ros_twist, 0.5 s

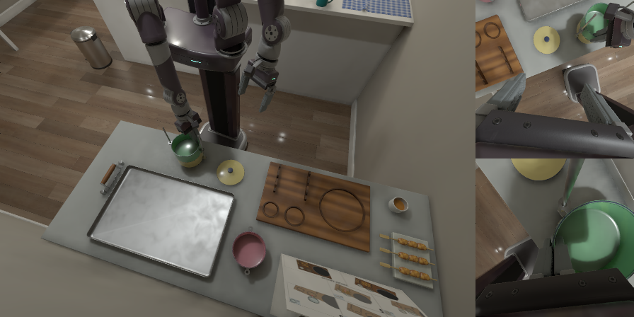R 375 156 85, 11 27 -96, 95 -30 2, 8. L 277 368 322, 28 -15 -95, -41 -91 2, 94. Base. Camera 790 544 890, -43 -20 -88, -40 92 -1

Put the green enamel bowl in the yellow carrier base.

right_twist: {linear: {x: 0.000, y: 0.001, z: 0.002}, angular: {x: 0.00, y: 0.00, z: 0.00}}
right_gripper: {position: 0.026}
left_twist: {linear: {x: 0.000, y: 0.000, z: 0.000}, angular: {x: 0.00, y: 0.00, z: 0.00}}
left_gripper: {position: 0.094}
cmd_vel: {linear: {x: 0.000, y: 0.000}, angular: {z: 0.000}}
